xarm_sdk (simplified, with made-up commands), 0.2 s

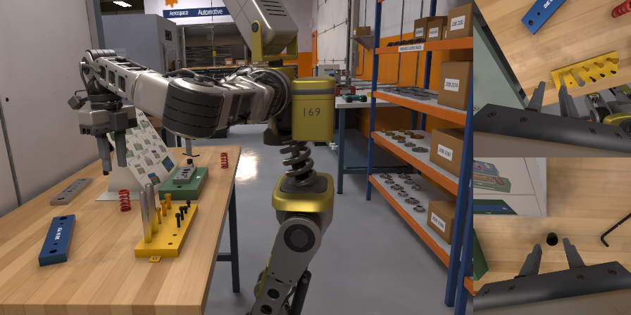R 490 -382 915, 0 0 -100, 44 -90 0, 42. L 335 385 1083, 0 0 -100, -35 -94 0, 28. Base. Camera -129 1048 1283, 26 -93 -25, -96 -26 -4
right.set_servo_cartesian([490.0, -381.7, 914.6, 179.9, -0.1, 26.2])
right.set_gripper_position(328)
left.set_servo_cartesian([335.0, 385.2, 1082.6, -180.0, 0.0, -20.4])
left.set_gripper_position(213)
base.move(0.0, 0.0, 0.0)

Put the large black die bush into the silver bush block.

right.set_servo_cartesian([490.0, -381.7, 898.6, 179.9, -0.1, 26.2])
left.set_servo_cartesian([335.0, 384.9, 1082.4, -180.0, 0.0, -20.4])
